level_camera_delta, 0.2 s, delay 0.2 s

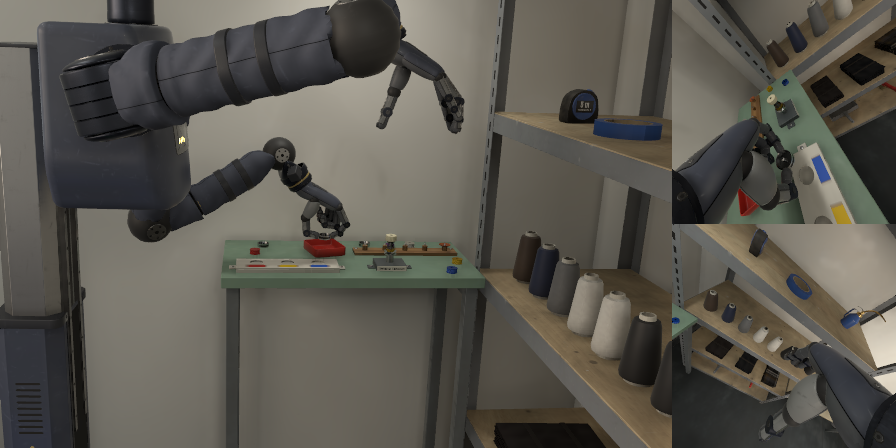R 140 132 1211, 0 100 0, 100 0 6, 96, tips 15 -12 123, 21 106 124, 4 106 125, -13 107 122, -28 104 102. L -8 447 1603, 1 100 0, -98 1 -21, 13, tips 17 -26 107, 17 -65 108, 6 -44 69, -10 -40 61, -22 -40 56. Base. Camera 511, 1 25 97, 100 -4 0

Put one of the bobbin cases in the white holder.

R501500501 L488530496500492501498t500499499i500503499m500500500r500500500l500500501 B500500500
